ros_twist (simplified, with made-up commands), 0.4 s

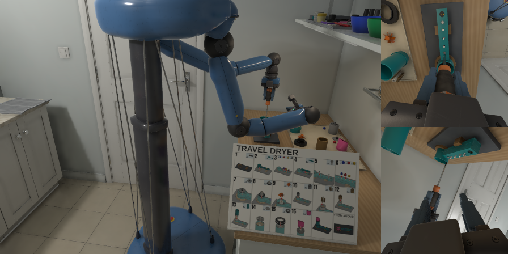R 512 -297 1021, 47 81 -34, -81 25 -52, 56. L 619 -132 1038, 0 0 -100, -41 91 0, 31. Base. Camera -721 -939 1547, 61 67 -42, 74 -67 0

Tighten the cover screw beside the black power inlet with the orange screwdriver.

right_twist: {linear: {x: 0.000, y: 0.000, z: 0.000}, angular: {x: 0.00, y: 0.00, z: 0.00}}
right_gripper: {position: 0.056}
left_twist: {linear: {x: -0.027, y: -0.020, z: -0.001}, angular: {x: 0.01, y: -0.01, z: 2.15}}
left_gripper: {position: 0.000}
cmd_vel: {linear: {x: 0.000, y: 0.000}, angular: {z: 0.000}}
